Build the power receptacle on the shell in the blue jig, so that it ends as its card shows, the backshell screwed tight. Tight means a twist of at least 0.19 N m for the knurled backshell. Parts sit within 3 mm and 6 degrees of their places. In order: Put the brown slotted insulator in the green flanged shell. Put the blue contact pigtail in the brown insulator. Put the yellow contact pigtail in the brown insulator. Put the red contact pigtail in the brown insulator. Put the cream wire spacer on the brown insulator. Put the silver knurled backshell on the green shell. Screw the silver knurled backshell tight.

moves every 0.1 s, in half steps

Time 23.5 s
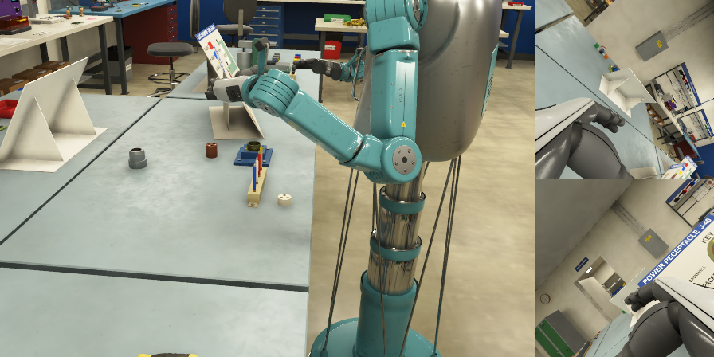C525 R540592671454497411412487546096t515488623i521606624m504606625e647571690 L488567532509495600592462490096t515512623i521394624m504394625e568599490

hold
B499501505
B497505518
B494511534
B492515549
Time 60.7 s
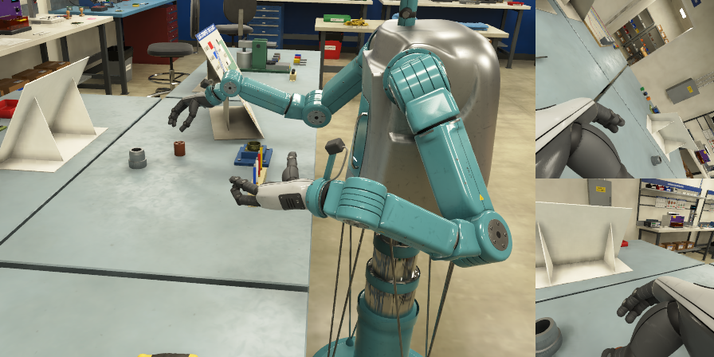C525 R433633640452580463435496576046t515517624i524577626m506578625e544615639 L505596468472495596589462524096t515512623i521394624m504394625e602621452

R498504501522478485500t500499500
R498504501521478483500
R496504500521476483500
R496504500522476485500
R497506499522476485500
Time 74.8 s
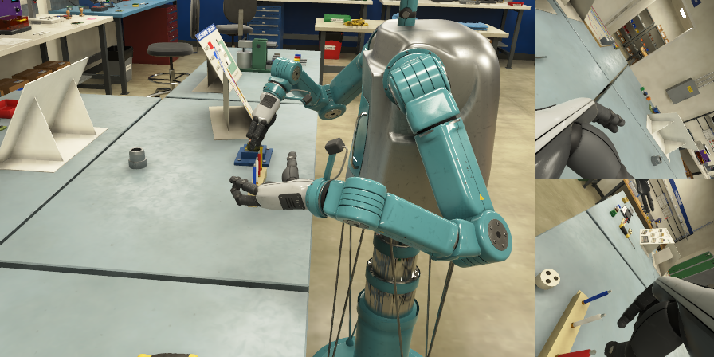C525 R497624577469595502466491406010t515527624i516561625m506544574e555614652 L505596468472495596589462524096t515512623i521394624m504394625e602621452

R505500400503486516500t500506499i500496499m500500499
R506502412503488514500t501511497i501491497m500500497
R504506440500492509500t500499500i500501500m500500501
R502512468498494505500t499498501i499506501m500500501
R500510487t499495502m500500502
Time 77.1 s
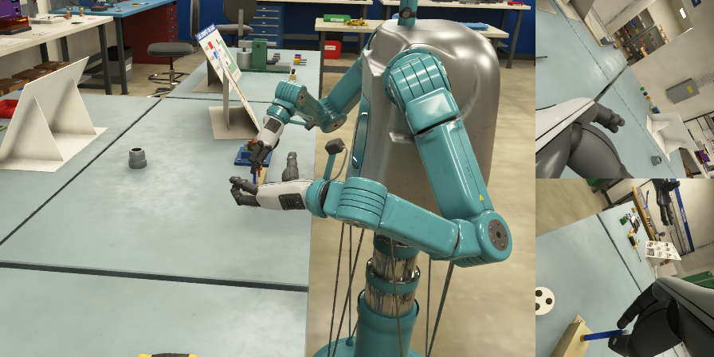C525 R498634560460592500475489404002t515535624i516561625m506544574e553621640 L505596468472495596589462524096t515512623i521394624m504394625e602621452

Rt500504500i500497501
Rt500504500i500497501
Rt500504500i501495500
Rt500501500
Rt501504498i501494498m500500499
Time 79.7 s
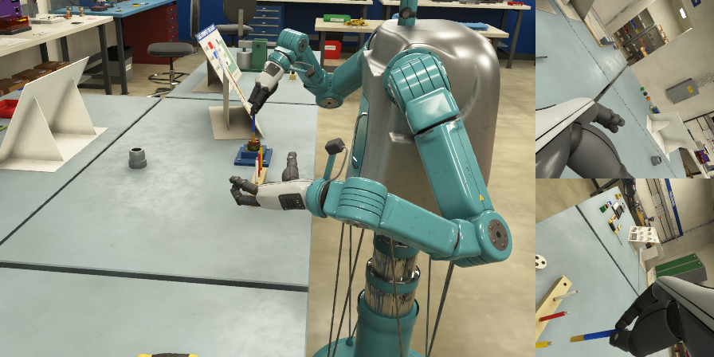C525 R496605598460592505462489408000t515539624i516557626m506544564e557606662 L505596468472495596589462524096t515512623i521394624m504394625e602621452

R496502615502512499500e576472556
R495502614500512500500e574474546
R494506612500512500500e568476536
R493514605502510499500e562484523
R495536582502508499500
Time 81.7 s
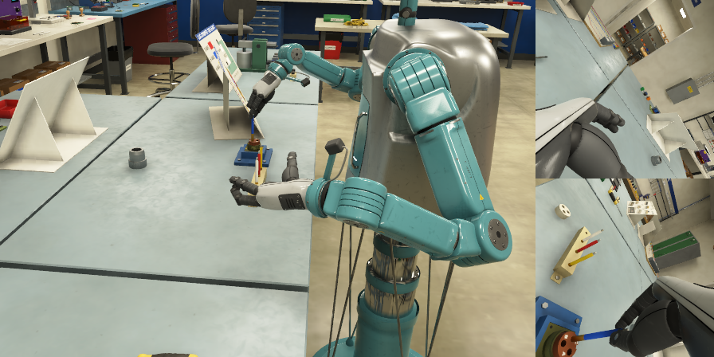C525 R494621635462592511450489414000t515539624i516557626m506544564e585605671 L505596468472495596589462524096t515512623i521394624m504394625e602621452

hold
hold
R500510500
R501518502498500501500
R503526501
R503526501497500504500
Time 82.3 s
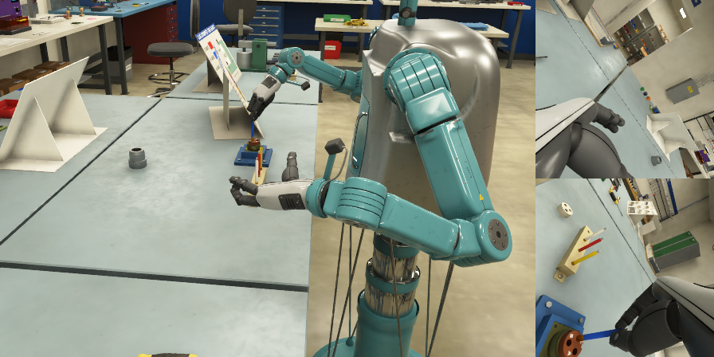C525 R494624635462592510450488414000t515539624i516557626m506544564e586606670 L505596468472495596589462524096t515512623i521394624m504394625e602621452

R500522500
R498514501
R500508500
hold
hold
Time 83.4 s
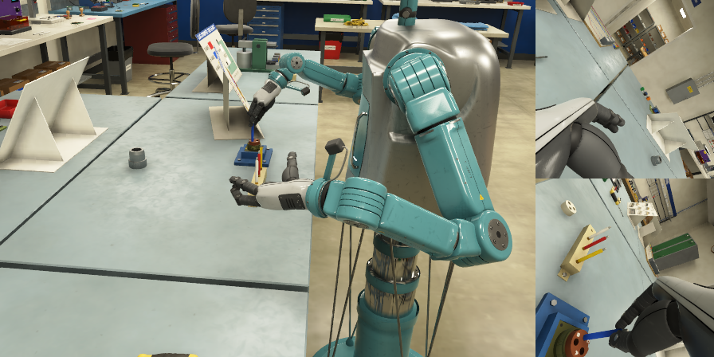C525 R494627635460591509451487414000t515537625i516558626m506544564e588607669 L505596468472495596589462524096t515512623i521394624m504394625e602621452

R502476499t500498500i500502500
R502454495500498500500t500494500i499505500m500500502
R504440485500494500500t500493500m500501504e473482513
R509454454500484500500m500500504
R513478422499474498500m500498505
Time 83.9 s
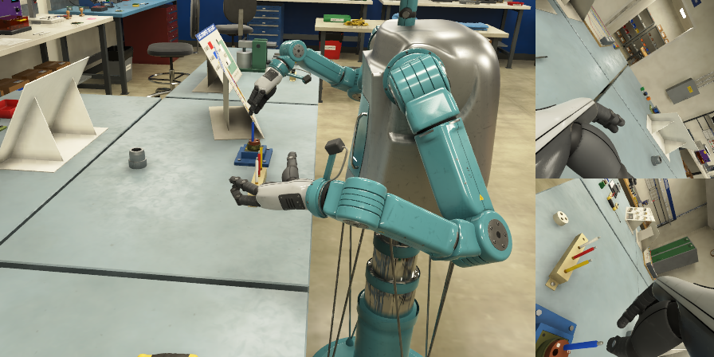C525 R495616631460591507455487412009t515530625i515564626m506544567e583604671 L505596468472495596589462524096t515512623i521394624m504394625e602621452

R518496404499468498500i500500499m500498504
R518504400499466498500m500499504
R518510400499466498500
R518514404500466500500e455528466
R514528424500472500500m500501502
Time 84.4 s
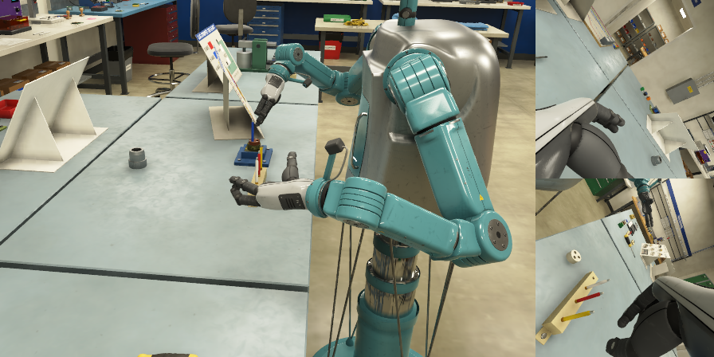C525 R500618605461592496483488402008t515529625i515564625m506542572e572608667 L504596468472495596589462524096t515512623i521394624m504394625e602621452

R510542446497482499500
R506542471497490499500
R504532489500496500500
R502518499
hold
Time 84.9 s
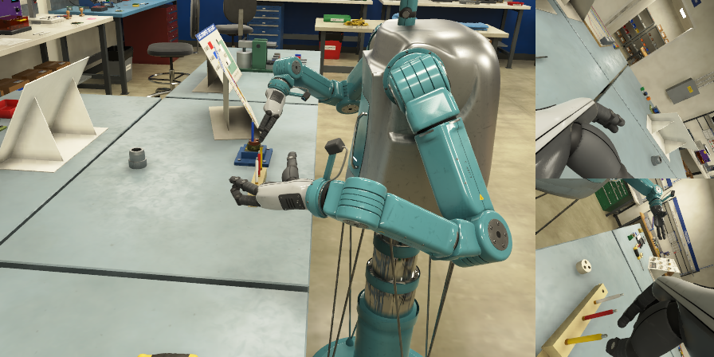C525 R502626597462592492492488401009t515529625i515564625m506543574e572612663 L505596468472495596589462524096t515512623i521394624m504394625e602621452

R498500501
hold
hold
R500508500
R499516498
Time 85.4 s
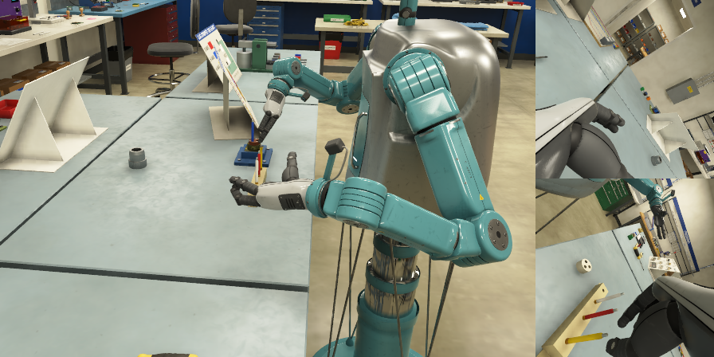C525 R501626597462592492491488401009t515529625i515564625m506543574e572612663 L505596468472495596589462524096t515512623i521394624m504394625e602621452

R499526498
R499532498
R500530500
R500522500
R500512500
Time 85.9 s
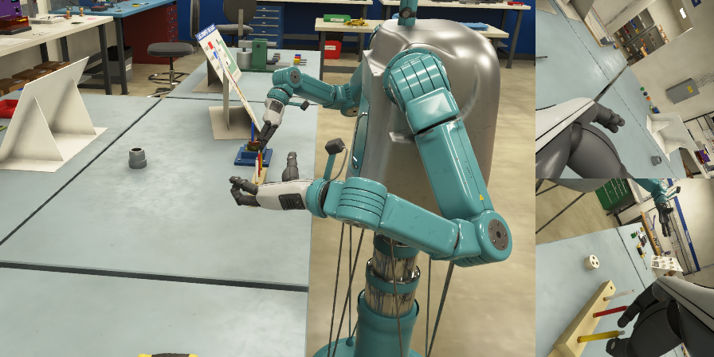C525 R501633597462592492491488401009t515529625i515564625m506543574e575614662 L505596468472495596589462524096t515512623i521394624m504394625e602621452

hold
hold
hold
Rt500506499i500496500
hold
Rt500506500i500496500
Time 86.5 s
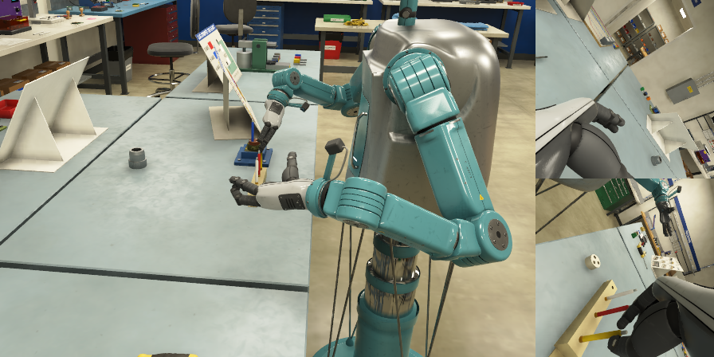C525 R501634597462592492491488401003t515534624i516560625m506543574e575614662 L505596468472495596589462524096t515512623i521394624m504394625e602621452

Ri500496500
Rt500503500i500496500
Rt500504500i501496500
Rt500505500i501495500
Rt500503499i500497499
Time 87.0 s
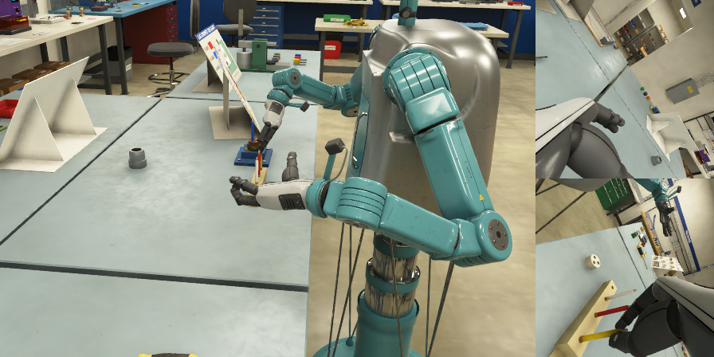C525 R501634597462592492491488401000t515537625i516557626m506543574e575614662 L505596468472495596589462524096t515512623i521394624m504394625e602621452

Rt501506497i501493497m500500497
hold
Rt501508498i501492498m500500497
Ri501493498m500500497
Rm500500497
hold
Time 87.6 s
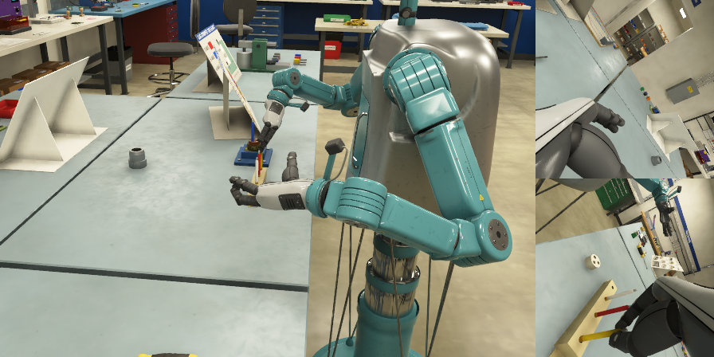C525 R501634597462592492491488401000t515538625i516556625m507544569e575614662 L505596468472495596589462524096t515512623i521394624m504394625e602621452

Rt501507498i501494498m500500497
R500498500t501505499i501496499
R500488500
R500476500m500501500
R500462500t500505498m500500501
R500448500
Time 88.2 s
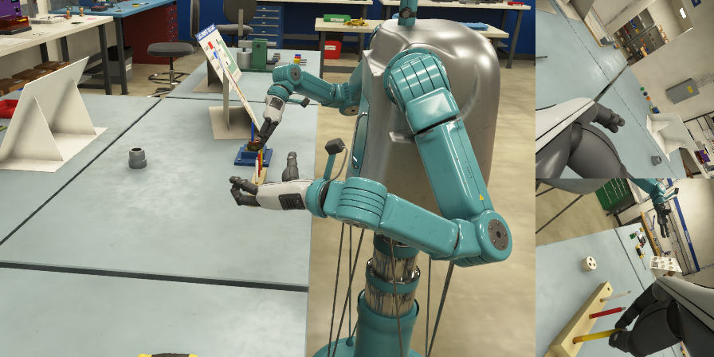C525 R501629597462592492492488401000t515538625i516557626m507544567e573613662 L505596468472495596589462524096t515512623i521394624m504394625e602621452

R500430500
R501414502e456478506
R499404512e452470510
R498402523e454460516
R495414549e475456526
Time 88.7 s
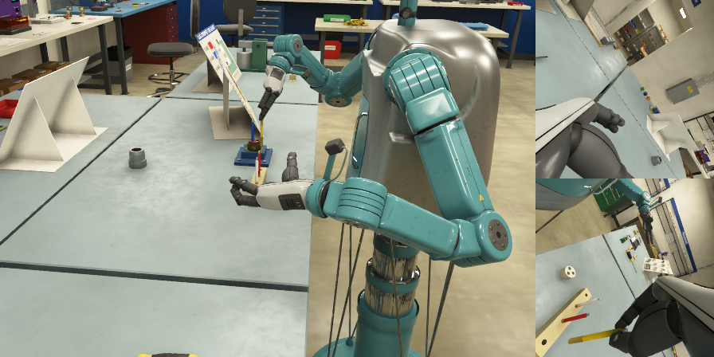C525 R501607599461592492491488401000t515538624i516557626m507544568e563606665 L505596468472495596589462524096t515512623i521394624m504394625e602621452

R494430574t501505499i501494498
R492454593t501506499i501493498
R492474602t501507498m500500499
R490486607t501508498i501493498m500501498
R491494605
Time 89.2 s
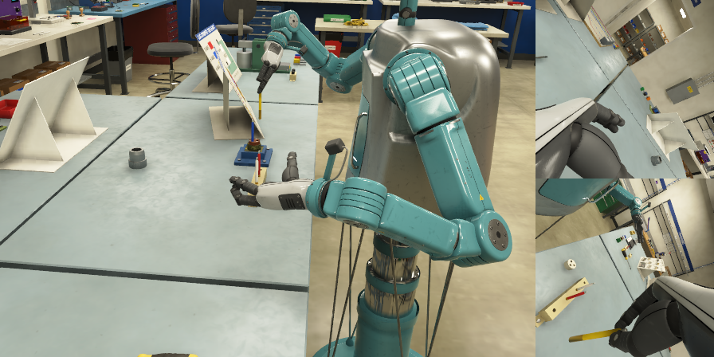C525 R499596623461592491492487401000t515538625i517556626m507544567e567597673 L505596468472495596589462524096t515512623i521394624m504394625e602621452

R493516586m500501498
R495540563
R496558533
R499564512e522534485
R501566502
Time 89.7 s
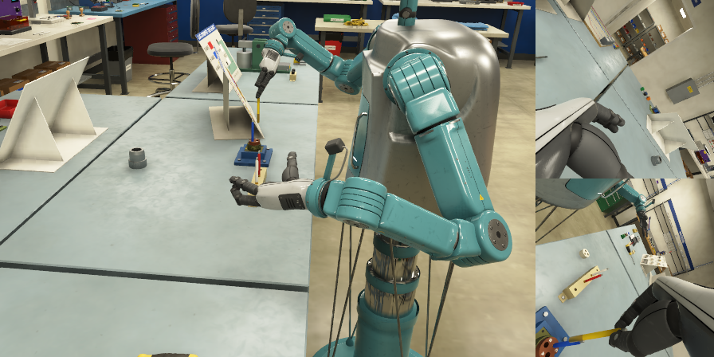C525 R498606637461592491492487401000t515538625i517556626m507545565e575600673 L505596468472495596589462524096t515512623i521394624m504394625e602621452

R500564500
R500552500
R500536500
hold
R501506497
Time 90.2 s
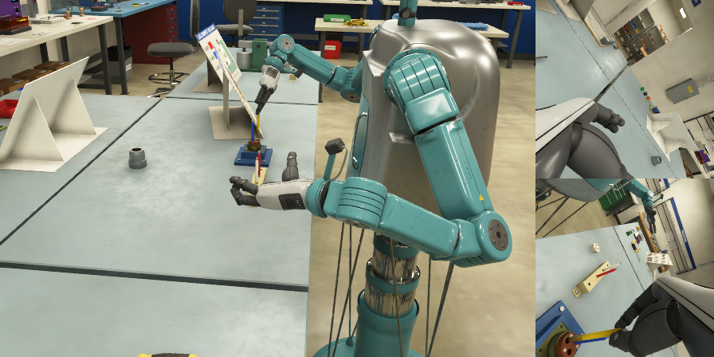C525 R498617637462592492492488401000t515538625i517556626m507545565e578605671 L505596468472495596589462524096t515512623i521394624m504394625e602621452

hold
R500500500
hold
R498500501
R496504500
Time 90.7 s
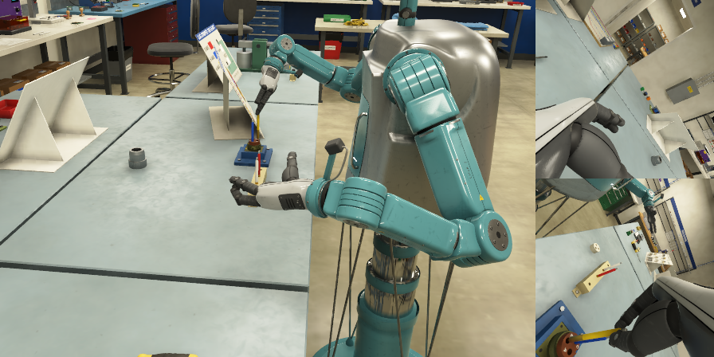C525 R498618637462592492491488401000t515538625i517556626m507545565e578605671 L505596468472495596589462524096t515512623i521394624m504394625e602621452

R496506500
R497508499
R500510500
R500512500
R500508500
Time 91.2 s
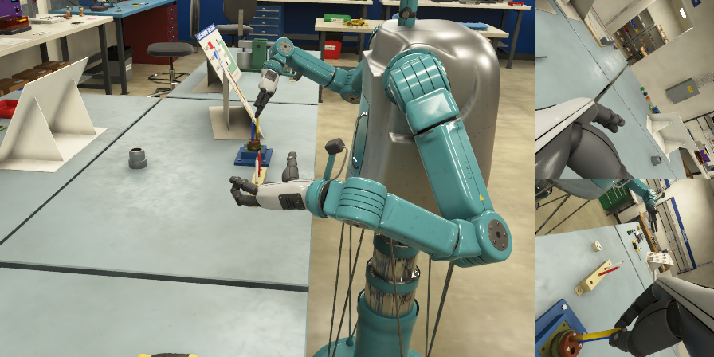C525 R497620637462592492491488401000t515538625i517556626m507545565e578606670 L505596468472495596589462524096t515512623i521394624m504394625e602621452

R500504500
hold
hold
R501508502
R501518502498500501500
R503526501
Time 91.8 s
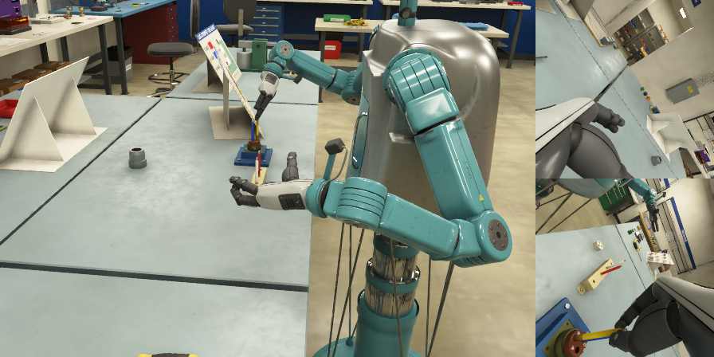C525 R497623637461592491491487401000t515538625i517556626m507545565e579606670 L505596468472495596589462524096t515512623i521394624m504394625e602621452

R503526501
R502522499
R500516500
hold
R500502500
hold
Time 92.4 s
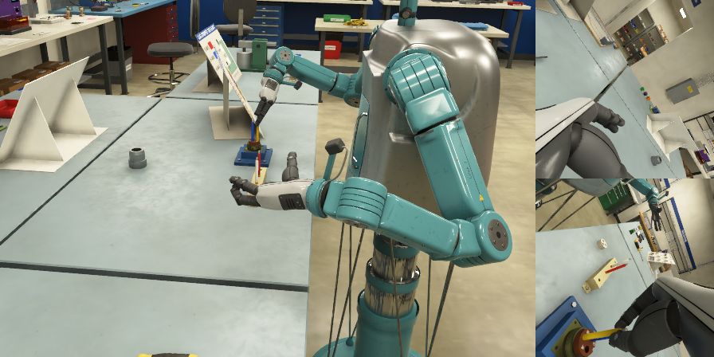C525 R498627637461592491492487401000t515538625i517556626m507545565e581608668 L505596468472495596589462524096t515512623i521394624m504394625e602621452

hold
R500500500t501503499i500496499
R500498500498498501500t500499500i500499500
Ri500501500
R498496501500500500500t500499500i500502500
R500486500t500498500i500503500
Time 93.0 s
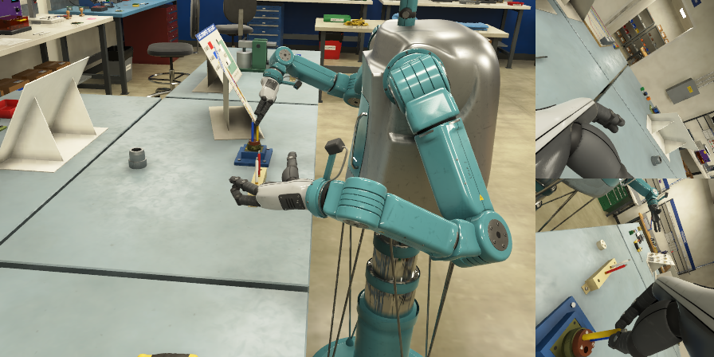C525 R497626637461592491492486401001t515536625i516558626m507545565e581608668 L505596468472495596589462524096t515512623i521394624m504394625e602621452

R499474498t500497500i500503500
R500454491t500493500i499506500m500500502
R502440477i499505499m500501504
R502454445500498500500t500496499m500499506
R503482414500496500500i499501500m500500504
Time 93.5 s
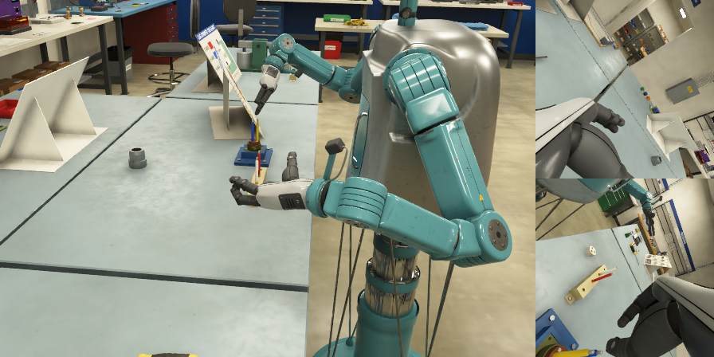C525 R498615629461592491493487401010t515530624i516564625m507545570e577605670 L505596468472495596589462524096t515512623i521394624m504394625e602621452

R504500398500494500500
R507504395m499500502
R507504395498496501500
R506504393498494501500e456530459
R504506394500494500500m500500502e450532453
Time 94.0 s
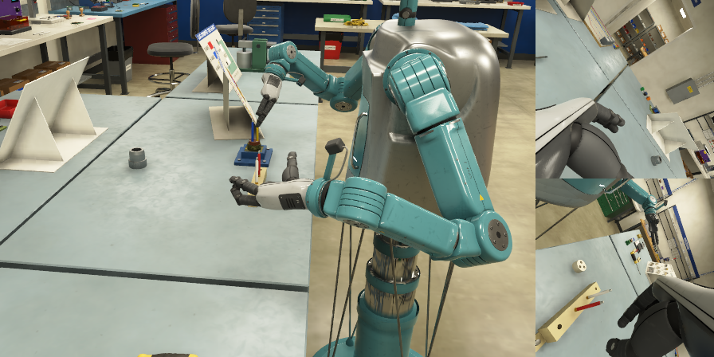C525 R500617601462592489497487401010t515529624i515564626m506544572e568611663 L505596468472495596589462524096t515512623i521394624m504394625e602621452

R504510398499494498500e453530449
R504526416
R503542438498496501500m500499501
R503544465
R501532488
